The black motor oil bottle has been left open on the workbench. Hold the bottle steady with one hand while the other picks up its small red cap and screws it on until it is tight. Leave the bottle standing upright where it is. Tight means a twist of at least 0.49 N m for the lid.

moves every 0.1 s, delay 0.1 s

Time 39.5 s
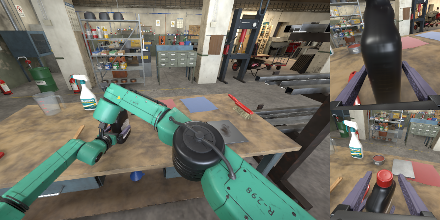C531 R442573382473538589596500529064e518547288 L442607383515521597599500485080e410586257

R510488472500493500500 L497492468e485504474
R514485466500491500500 L496490461e483502468
R517484463499490500500 L496489455e482499463
R519483462499490500500 L494489452e481492460
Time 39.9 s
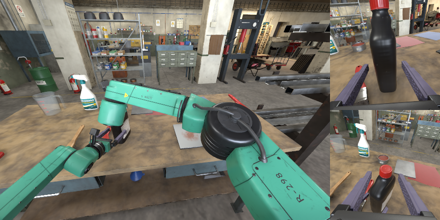C531 R446567370463537585592499540064e533539294 L440604368514521597599500485080e405588245

R520482462499490500500 L494489452500500499500e483490459
R515487471499492500500 L497492465e490493470
R507494487 L500496484
hold
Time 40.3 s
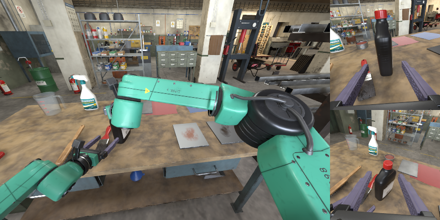C531 R452561357453537580586500551064e551533295 L437601352515521597599500485080e397584230

hold
hold
R502498497
hold
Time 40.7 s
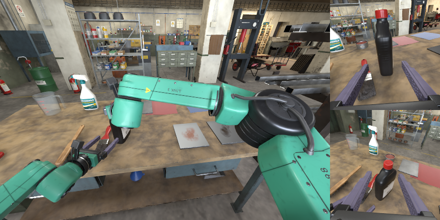C531 R452562357453538580586500551064e552533294 L437601352515521597599499485080e398584228

L502498497
L502499497
hold
hold
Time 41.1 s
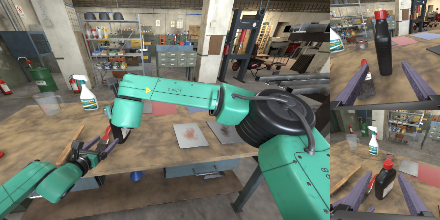C531 R452562357453538580586500551064e551533295 L438601351515521597599500485080e397584228

hold
hold
hold
hold
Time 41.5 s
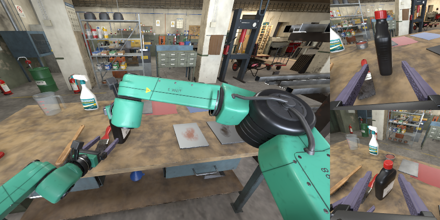C531 R452562357453538580586500551064e551533295 L438601351515521597599500485080e397584228

hold
hold
hold
hold
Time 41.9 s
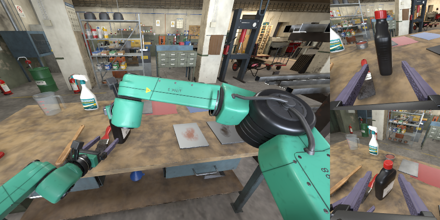C531 R452562357453538580586500551064e551533295 L438601351515521597599500485080e397584228

done
